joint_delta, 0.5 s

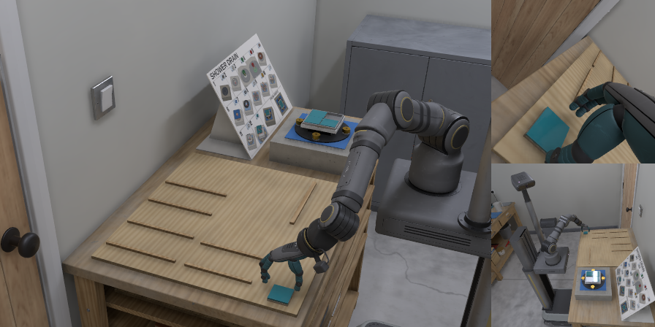R joints -55 57 27 70 -69 64 108, 328 495 46, 2 0 -100, 100 -3 2, 60, tips 12 3 104, 18 76 105, 3 75 105. Torso joints 584. Base. Camera 54 1493 947, 30 -81 -50, -94 -35 2

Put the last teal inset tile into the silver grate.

R484535492469492495503501t500499500i500500500m500500500 B500500500
